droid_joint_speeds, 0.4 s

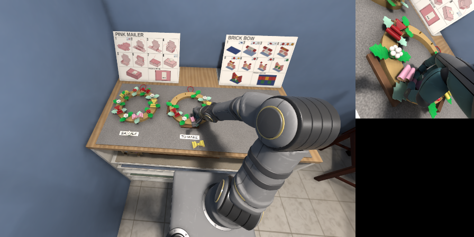R joints 24 15 33 132 -47 -1 32, 449 87 888, 0 0 -100, 94 34 0, 2, tips 15 28 90, 16 48 91, 6 38 53. Torso joints 541. Base. Camera 12 163 1503, 58 3 -81, 6 -100 0

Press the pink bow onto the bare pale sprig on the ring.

[-0.30, 0.03, -0.31, -0.01, 0.09, -0.07, -0.06, 1.00, 0.000, 0.000, 0.000, 0.000, 0.000, 0.000, 0.000, 0.000, 0.000, -0.001, 0.000, 0.000, 0.000]
